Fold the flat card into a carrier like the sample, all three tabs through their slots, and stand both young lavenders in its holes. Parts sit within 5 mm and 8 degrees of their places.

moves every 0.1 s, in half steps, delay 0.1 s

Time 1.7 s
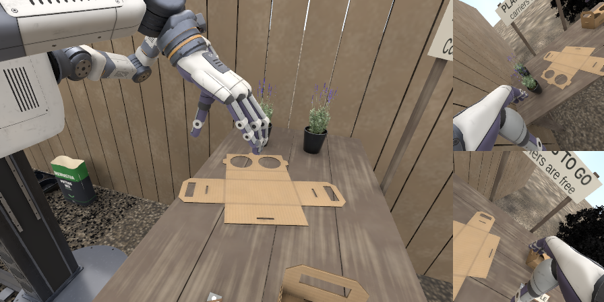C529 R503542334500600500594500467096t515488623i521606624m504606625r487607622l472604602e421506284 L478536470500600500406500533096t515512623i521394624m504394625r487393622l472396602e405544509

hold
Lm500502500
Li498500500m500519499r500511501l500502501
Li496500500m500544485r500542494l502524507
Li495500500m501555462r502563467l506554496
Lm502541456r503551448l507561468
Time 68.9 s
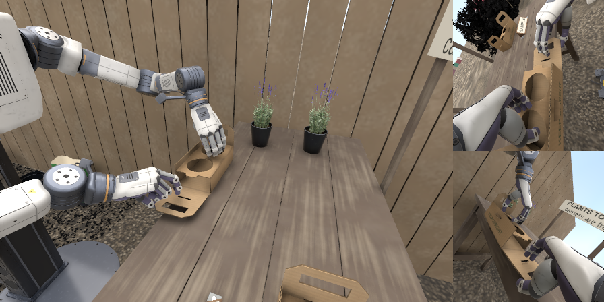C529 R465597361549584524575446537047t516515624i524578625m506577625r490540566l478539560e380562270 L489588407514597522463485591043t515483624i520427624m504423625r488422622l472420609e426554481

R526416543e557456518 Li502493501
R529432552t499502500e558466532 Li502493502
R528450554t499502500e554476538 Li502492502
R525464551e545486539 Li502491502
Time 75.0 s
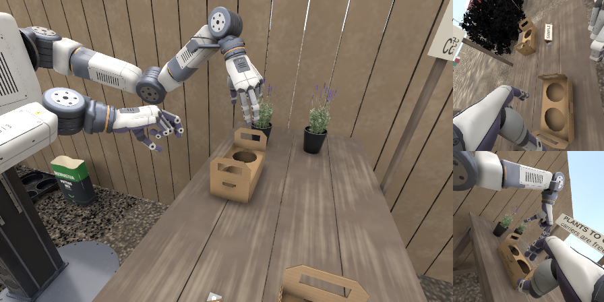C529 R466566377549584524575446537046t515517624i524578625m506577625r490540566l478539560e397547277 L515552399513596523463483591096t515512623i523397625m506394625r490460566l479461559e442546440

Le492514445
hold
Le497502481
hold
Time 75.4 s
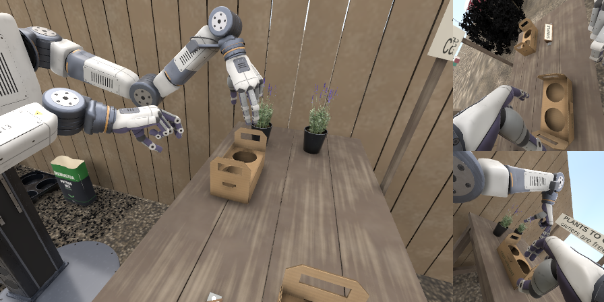C529 R466566377549584524575446537046t515517624i524578625m506577625r490540566l478539560e397547277 L515552398513596524463483591096t515512623i523397625m506394625r490460566l479461559e441549429

hold
hold
L497504514497484503500e501506524
L494510526493470508500e499512540
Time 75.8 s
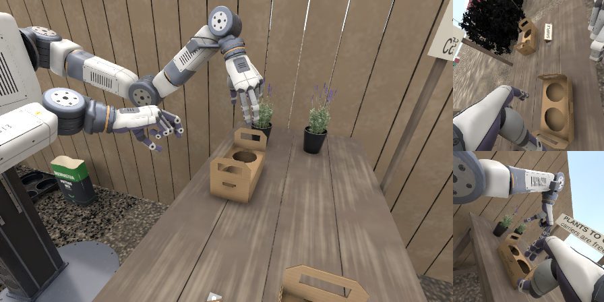C529 R466566377549584524575446537046t515517624i524578625m506577625r490540566l478539560e397547277 L515552398513596524462483591096t515512623i523397625m506394625r490460566l479461559e441549429

L493514534492464510500e498514549
L494514532490462509500e496514548
L492512531490462509500e493516538
L490512530490464509500
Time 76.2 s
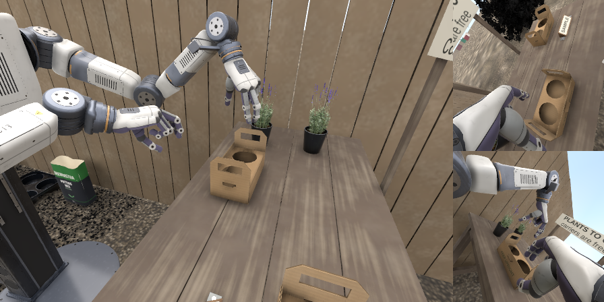C529 R466566377549584524575446537046t515517624i524578625m506577625r490540566l478539560e397547277 L513555405501598519440485579096t515512623i523397625m506394625r490460566l479461559e440551438

L492512531488464508500
L491514533488462508500
L491512533489464506500
L491512533489464506500
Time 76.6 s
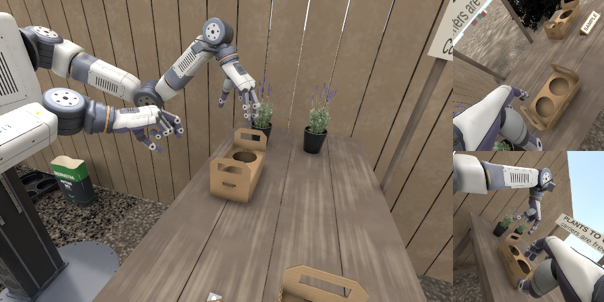C529 R466566377549584524575446537046t515517624i524578625m506577625r490540566l478539560e397547277 L510558411491599510422487561096t515512623i523397625m506394625r490460566l479461559e438556442

L491512533490464504500
L489514532488462504500
L489514532488462504500
L489514534488464504500
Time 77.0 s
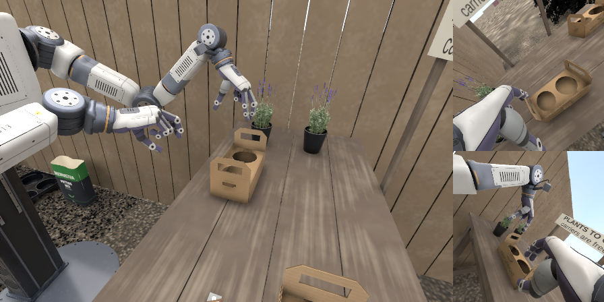C529 R466566377549584524575446537046t515517624i524578625m506577625r490540566l478539560e397547277 L508560418487599498409489539096t515512623i523397625m506394625r490460566l479461559e435562445

L489512534488464502500
L489514532487464501500
L489514532487464501500
L489514532487464499500
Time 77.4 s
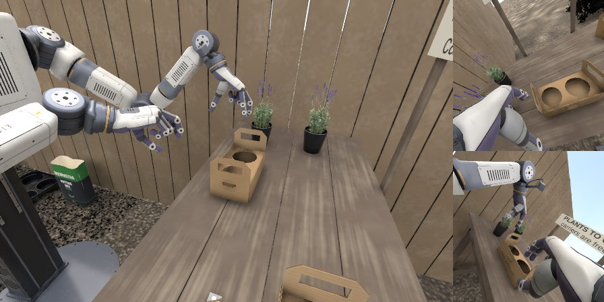C529 R466566377549584524575446537046t515517624i524578625m506577625r490540566l478539560e397547277 L506563424488598485402490515096t515512623i523397625m506394625r490460566l479461559e430568446

L489512532488462497500
L490512530488464497500
L493512529486464497500
L498510527486464497500
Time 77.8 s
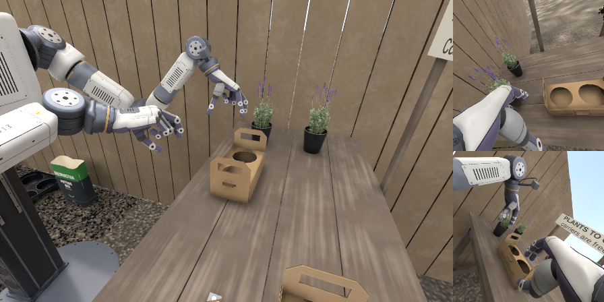C529 R466566377549584524575446537046t515517624i524578625m506577625r490540566l478539560e397547277 L504565430495596473401492489096t515512623i523397625m506394625r490460566l479461559e425574447

L500508526489462496500
L504508523489462496500
L505506519490464494500
L508506518490464494500e486516497
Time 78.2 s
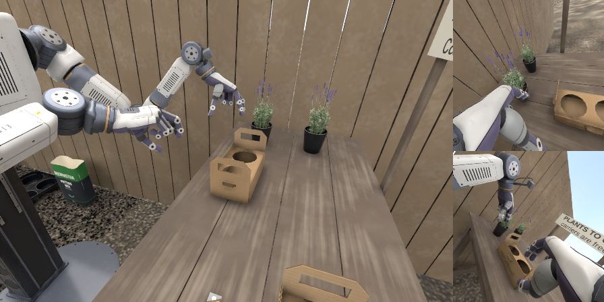C529 R466566377549584524575446537046t515517624i524578625m506577625r490540566l478539560e397547277 L505567435507593465407493464096t515512623i523397625m506394625r490460566l479461559e421579445

L510504519490464492500e486514509
L510506519490464492500e485514505
L510504519491462490500
L509504516491462490500e486512499
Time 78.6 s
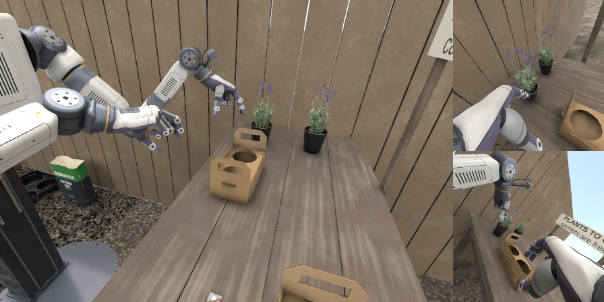C529 R466566377549584524575446537046t515517624i524578625m506577625r490540566l478539560e397547277 L508568440524589462422495438096t515512623i523397625m506394625r490460566l479461559e418582445

L509506516492464488500e485510511
L510506517494464489500e486510503
L510506517494464489500e489510496
L509506514494462489500e491506507
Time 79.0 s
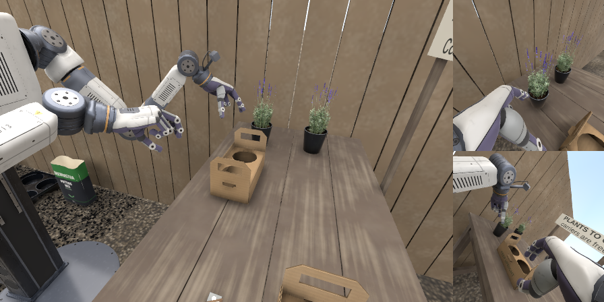C529 R466566377549584524575446537046t515517624i524578625m506577625r490540566l478539560e397547277 L510569443539585465438496422096t515512623i523397625m506394625r490460566l479461559e415584446

L509506514494462487500e491506505
L511504515497464486500
L511506515497464486500e496506488
L509506514497462486500e499500502
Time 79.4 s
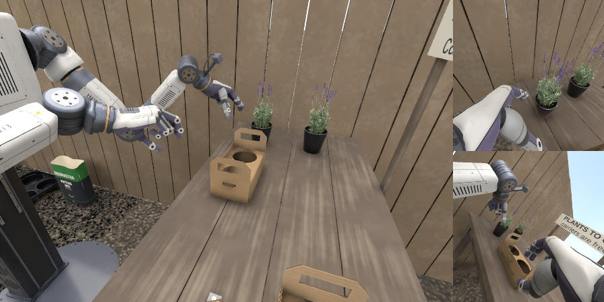C529 R466566377549584524575446537046t515517624i524578625m506577625r490540566l478539560e397547277 L513569447555580475460498408096t515512623i523397625m506394625r490460566l479461559e414585445

L509506514499462487500e502498501
L511506515499464487500e506496491
L511504511498468488500e509494495
L509504510500470489500e510492506
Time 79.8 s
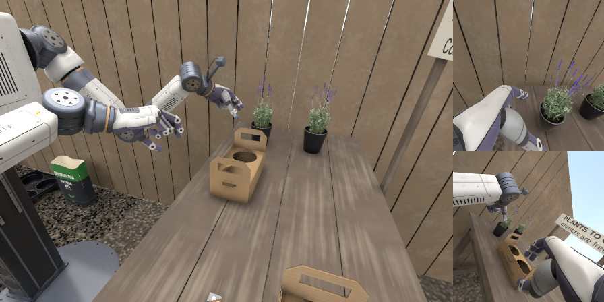C529 R466566377549584524575446537046t515517624i524578625m506577625r490540566l478539560e397547277 L515570450567573490486499401096t515512623i523397625m506394625r490460566l479461559e414586445

L507502509501478492500e509494506
L504502506500488496500e504496500
hold
hold
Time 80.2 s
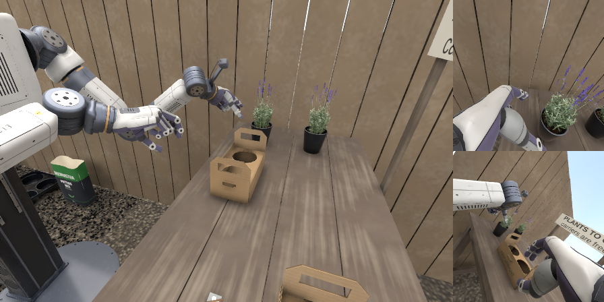C529 R466566377549584524575446537046t515517624i524578625m506577625r490540566l478539560e397547277 L517571452572570499499500400096t515512623i523397625m506394625r490460566l479461559e415584445

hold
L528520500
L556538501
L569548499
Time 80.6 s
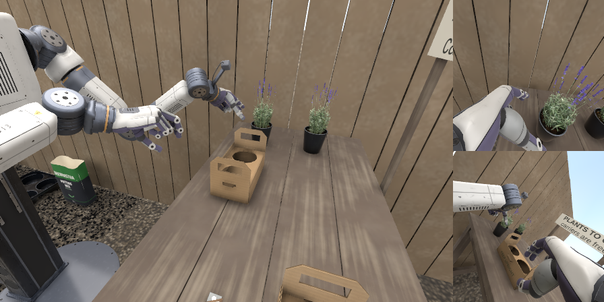C529 R465566377549584524575446537046t515517624i524578625m506577625r490540566l478539560e397547277 L520573452571570499499500400096t515512623i523397625m506394625r490460566l479461559e416584445

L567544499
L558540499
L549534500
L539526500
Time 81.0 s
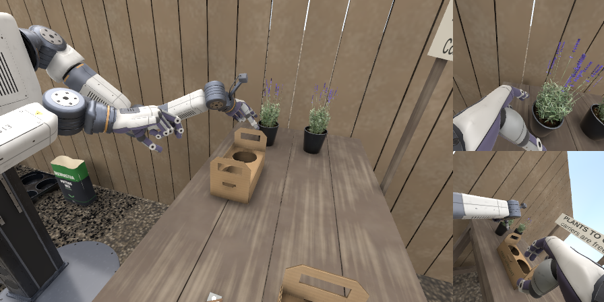C529 R466566377549584524575446537046t515517624i524578625m506577625r490540566l478539560e397547277 L533582452571570499499500400096t515512623i523397625m506394625r490460566l479461559e422579442

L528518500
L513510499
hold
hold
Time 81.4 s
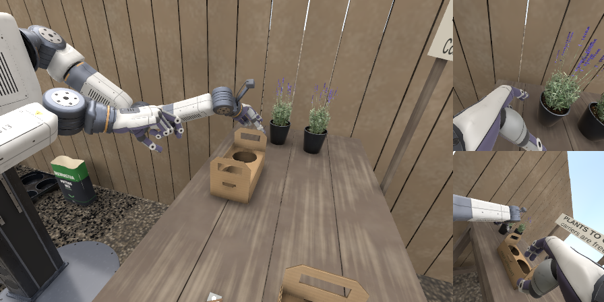C529 R466566377549584524575446537046t515517624i524578625m506577625r490540566l478539560e397547277 L538586452571570499499500400096t515512623i523397625m506394625r490460566l479461559e425576441

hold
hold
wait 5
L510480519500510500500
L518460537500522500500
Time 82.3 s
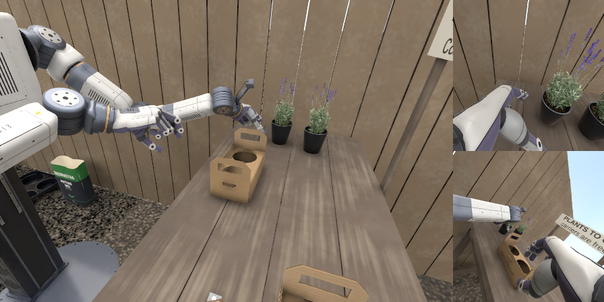C529 R466566377549584524575446537046t515517624i524578625m506577625r490540566l478539560e397547277 L538586452571570499499500400096t515512623i523397625m506394625r490460566l479461559e425576441

L513448548500528500500e501492556
L504454545500528500500
L495458541500526500500
L489462532500524500500
